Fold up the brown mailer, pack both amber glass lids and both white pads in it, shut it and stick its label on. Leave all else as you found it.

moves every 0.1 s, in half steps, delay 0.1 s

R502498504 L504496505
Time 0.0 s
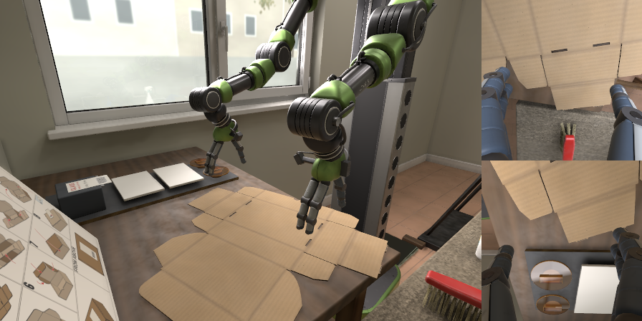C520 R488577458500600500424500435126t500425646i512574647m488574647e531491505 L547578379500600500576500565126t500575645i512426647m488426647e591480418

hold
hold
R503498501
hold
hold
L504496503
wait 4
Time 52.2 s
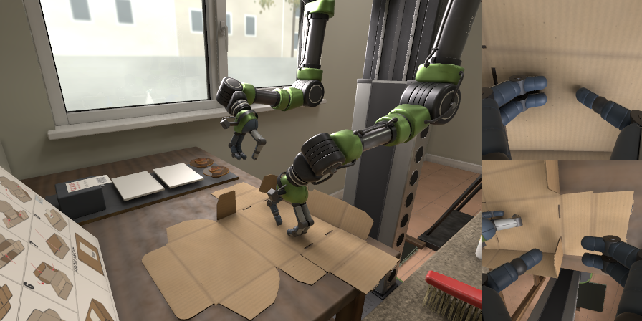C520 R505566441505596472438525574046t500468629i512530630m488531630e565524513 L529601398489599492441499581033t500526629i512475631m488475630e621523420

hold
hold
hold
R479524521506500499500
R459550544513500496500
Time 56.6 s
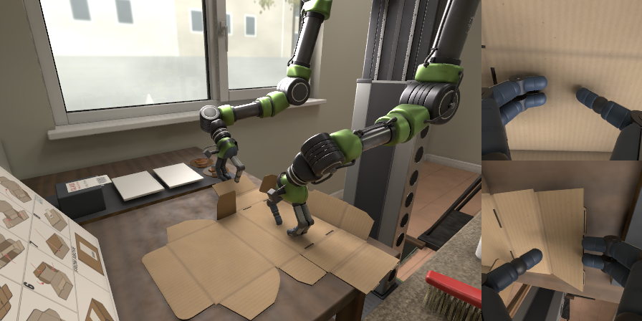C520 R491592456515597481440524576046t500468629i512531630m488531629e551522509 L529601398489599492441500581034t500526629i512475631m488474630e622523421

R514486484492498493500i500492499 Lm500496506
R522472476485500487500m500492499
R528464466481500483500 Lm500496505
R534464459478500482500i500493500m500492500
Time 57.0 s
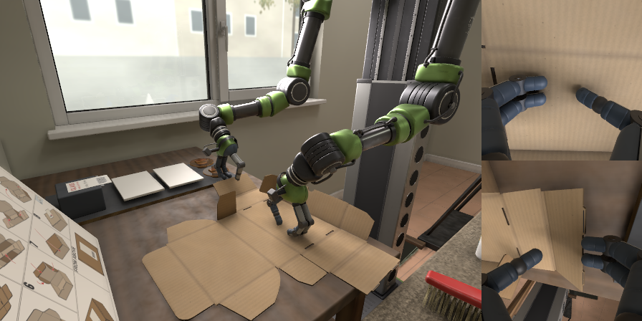C520 R493588454519595476441531575045t500468629i512530629m488530629e551522509 L529601398489599492441500581034t500526629i512475631m488474631e621523420

R540470454478498482500
R543478452478498482500i500497502m500496502 Lm500497505
R547490455i500500503m500500503
R547504464i500504504m500503504
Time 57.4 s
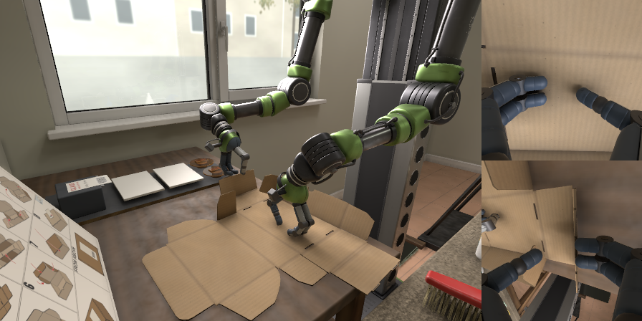C520 R499583447527590466444543571037t500468629i512522628m488522628e552522509 L529601397489599492441500581034t500526630i512475631m488475631e622523420

R531528485499500498500i500507504m500506504
R514550506506500504500i500509504m500508504
R496564515511500508500i500506501m500507502 Lt500502502
R493568512512500510500m500505501
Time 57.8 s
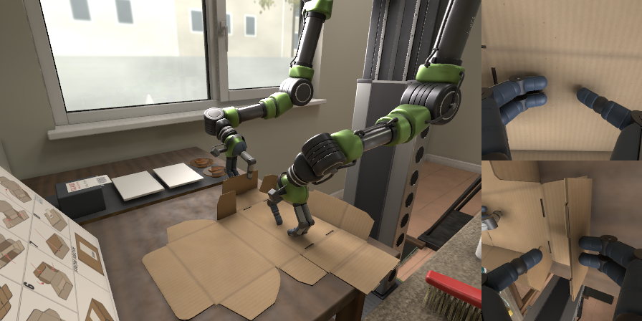C520 R502589446526591468443541571045t500468629i512530632m488530632e553522509 L529601397489599492441500581034t500526630i512475631m488475631e622523420

R499564503511500508500m500504500 Lt500501502
R509550491508500507500i500501499
R517524481m500500499
R522496476m500498499
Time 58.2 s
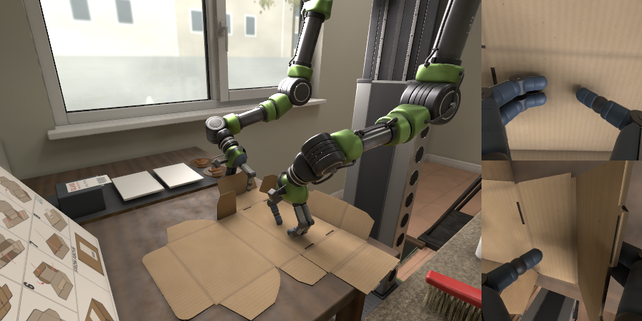C520 R502598446523593472442536573048t500468629i512533631m488533632e552522508 L529601398489599493441499581034t500526630i512475631m488474631e622523421

R523468473500500504500i500498499 Lt500502501
R524448473498500505500m500496499 Lm500498504
R530436465495500507500i500495499
R535432458491500509500i500493499m500493499
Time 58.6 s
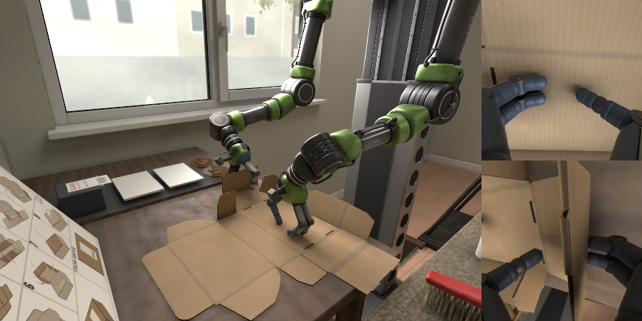C520 R504591442519594472441534573051t500468629i512537631m488536631e557523509 L529601398489599492441500581034t500525630i512475631m488474631e622523421

R544438449492500511500i500491499m500492499
R550450442493500512500i500490499m500491499 Lm500499504
R552464437495500509500i500491499m500491500
R546480444498500505500i500493500m500494502 Lm500500504
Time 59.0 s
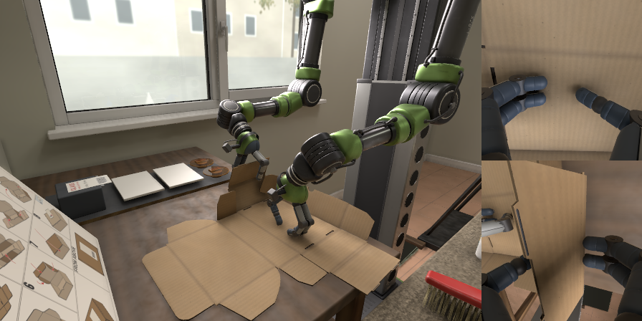C520 R511582434513594470439532573044t500468629i512529629m488529628e564524511 L529601398489599492441500581034t500526630i512475631m488474631e621523420

R514494484499500503500
R480502528i500501501m500500503
R456482557501500502500i500504501m500502503
R451450564503500505500i500505501m500504503
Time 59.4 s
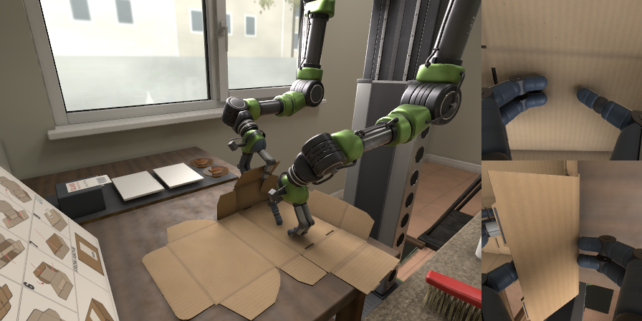C520 R510581435512595470439531573042t500468629i512527630m488527630e564524512 L529601397489599493441499581034t500527630i512475631m488475631e622523420

R460414551504502509500m500503502
R476400534506502513500m500503501 Lt500501501
R488420517m500502499
hold
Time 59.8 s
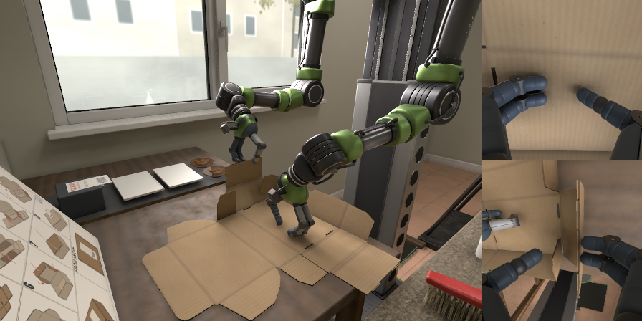C520 R505567442506596472438525574045t500468629i512531631m488530632e565524513 L529601397489599493441499581034t500526630i512475631m488475631e622523420

R499480503 Lt500500501
hold
hold
hold
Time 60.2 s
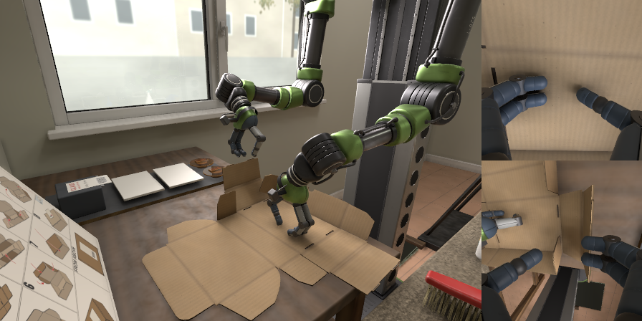C520 R505565442505596473437524574046t500468629i512531631m488531631e565524513 L529601397489599493441499581034t500526630i512475631m488475631e622523421

R514492469502502504500t500504500i500496500m500496500 L511486490504496503500
R528486439504506505500t500505500i500495500m500495500 L514458473509492505500
R542492417507506505500t500505500i500495500m500495500 L516446437514492506500t500499500m500498503
R553504412510506506500t500502499i500498499m500498499 L515448404518494505500t500499499m500500499
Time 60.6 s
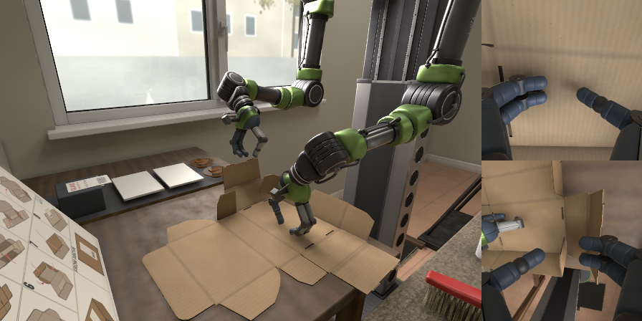C520 R508564435503597475439522576037t500473629i512526631m488526631e565524512 L530597394488599496439496579035t500526630i512475631m488474634e623523420

R556526415511502508500t500507497i500495498m500495498 L519466379520498504500m500501497
R558546423512502510500t500502499i500498499m500498499 L521480370519500502500m500501497
R553566441512500510500t500504498i500497499m500496499 L524500375518502500500
R549582458512500510500t500498502i500501501m500501501 L527514382517502498500
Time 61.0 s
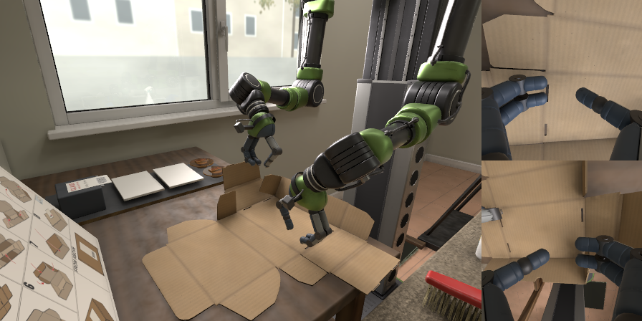C520 R516570422498598482439513578029t500477627i512523629m488523629e565524509 L533593375486599507439486578033t500525630i512475631m488475631e617521411

R542592477512500510500 L531530394516502497500
R539598488510500511500 L531536405513502496500
R532600493509500509500 L525528432510502497500
R527598496508500507500t500499500
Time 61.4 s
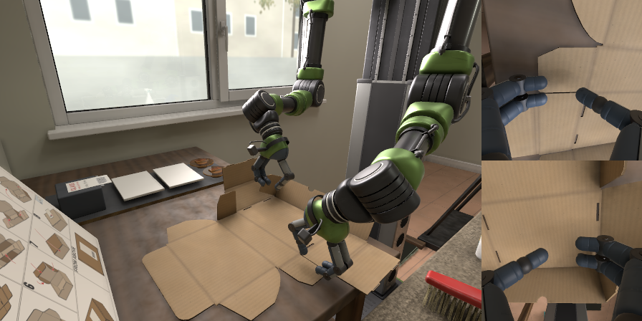C520 R522585419493599488438505578032t500475629i512524630m488524630e566524509 L537598359488598515439480577033t500525630i512475631m488475631e609516397

R519592498505500506500 L507506488502500499500
R515586499504500505500
R509570500 L501500502
R507554501
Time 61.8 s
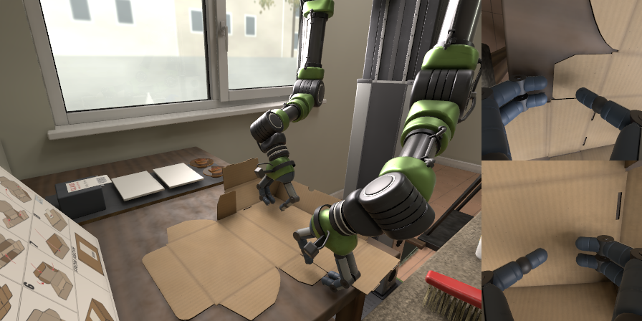C520 R525599418490599492438501579033t500474629i512524630m488524630e566524507 L538599357488598516439480577033t500525630i512475631m488475631e608515395

R503532501
hold
hold
Rt500499502m500500502
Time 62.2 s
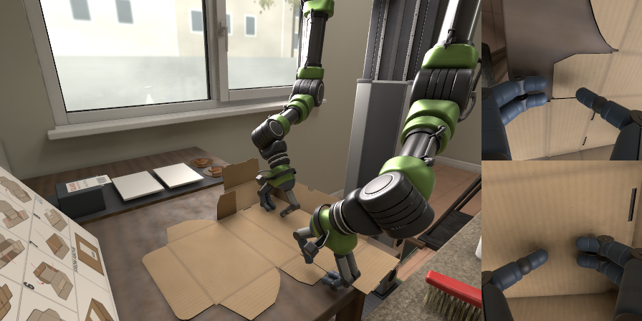C520 R525601418490599491438501579032t500475628i512524630m488525629e565523506 L538599357488598516439480577033t500525630i512475631m488475631e608514395

hold
Rt500500501i500499500
R503514505501500502500t500502500i500497500m500499501
Rt500503500m500498501
Ri500498499
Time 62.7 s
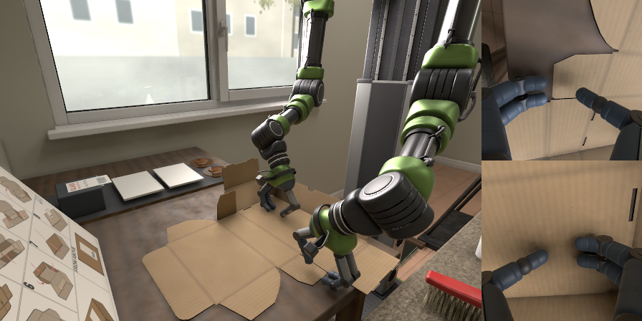C520 R525602417490599491438501578030t500476627i512522630m488525628e565523506 L538599357488598516439480577033t500525630i512475631m488475631e608514395

L498498501
Rt500501501
Rt500500501i500501501m500499502
Ri500502501
Rt500499502m500500502 L500500500
hold
Ri500501500
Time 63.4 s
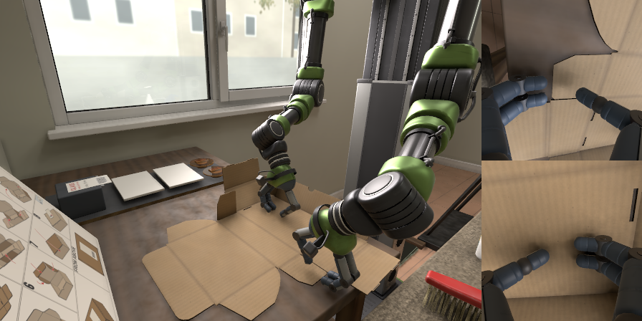C520 R525602417490599491438501578030t500477627i512523630m488524628e565523506 L538599357488598516439480577033t500525630i512475631m488475631e608514395

L499504503
L496512506
L493514512
L488510517
Rt500500501 L486498518
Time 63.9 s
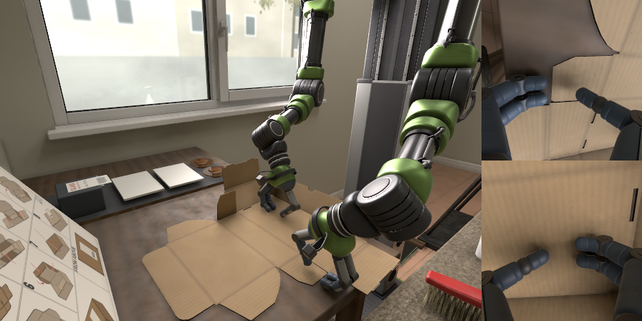C520 R525602417490599491438501578030t500477627i512523630m488524628e565523506 L537601358488598516439480577033t500525630i512475631m488475631e607514394

L488484517
L489470514
L490460516501500502500m500502499
L488454517504500505500i500504499
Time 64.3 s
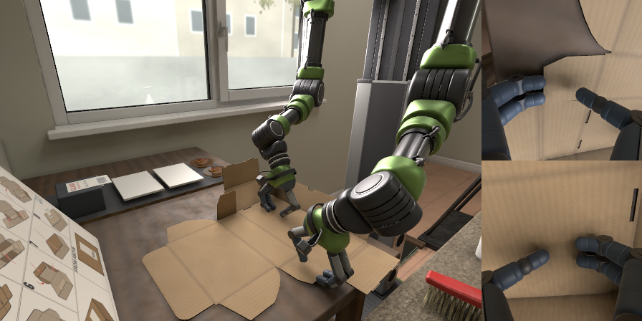C520 R525602417490599491438501578030t500477627i512523630m488524628e565523506 L536598360488598516439480577036t500525630i512472632m488472632e608515397

L486452522510500506500m500505498
L484454526513500509500i500506498m500506498
L481458529517500512500i500507498m500507498
L478464533518500514500m500507498
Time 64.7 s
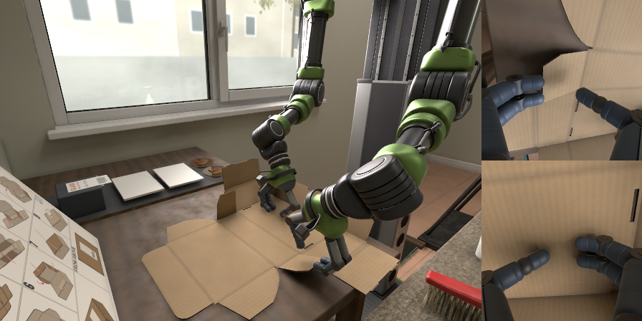C520 R525602417490599491438500579030t500477627i512523630m488525628e565523506 L534590362484597520440475576036t500525630i512472631m488472631e609516398

L475472539520500515500i500507499m500507499
L472478543520500515500m500506500
Rt500498502 L470486544520502515500
L469492546516502519500i500501502
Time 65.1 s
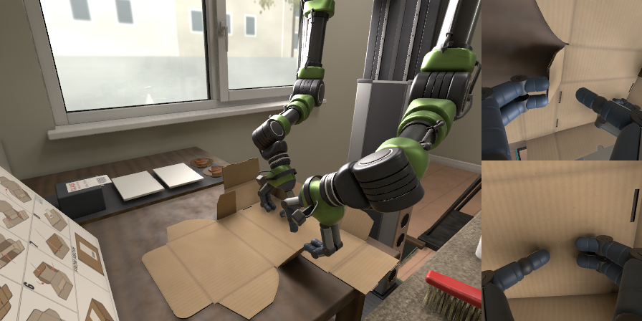C520 R525602417489599491438500579030t500477627i512523630m488524628e565523506 L530584367477593529442463573028t500525630i512480627m488480627e609516399

L468498549508502525500i500498504m500498504
L469512551501500529500i500495504m500496504
L469528551498500528500i500493505m500493505
Rt500499502 L471542545496500520500i500494502m500493503
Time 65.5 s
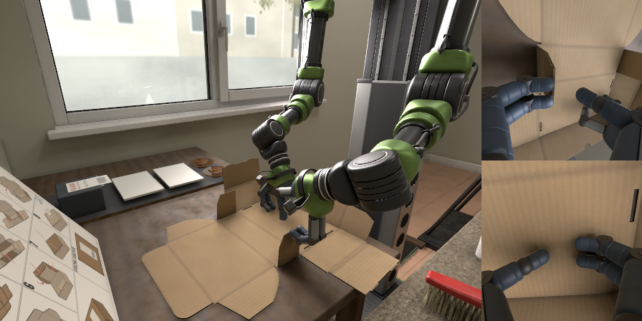C520 R525602418490599491438501579030t500477627i512523630m488524628e565524506 L524584374466588533448454572029t500525630i512479630m488480630e611518402

L474552537493500508500i500497500m500495502
L479558530490498498500
L483558524488498493500
L486550518488498493500
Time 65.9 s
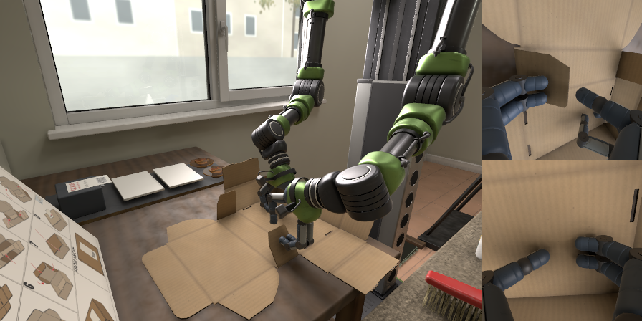C520 R525602417490599491438501579030t500477627i512523630m488524628e565523506 L520592380462588529450454573033t500525630i512476631m488475632e609518404

L491534513m500499500
L498502505
L505456496500500500500m500499500
L512420488500500500500
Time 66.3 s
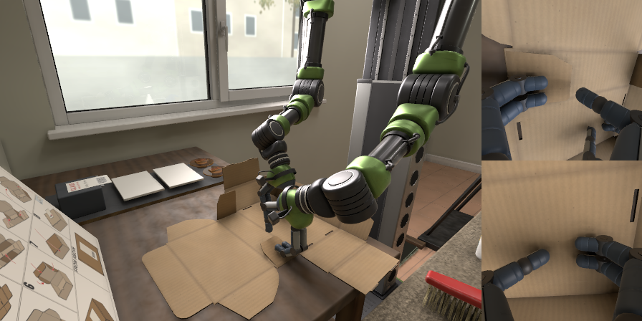C520 R525602417490599491438501579030t500477627i512523630m488524628e565523506 L519596381465590525448459575033t500525630i512475631m488475631e609518405

L520396477496500497500
L538396482493498495500m500500499
L564408495489496492500m500501499
L590428516486494489500
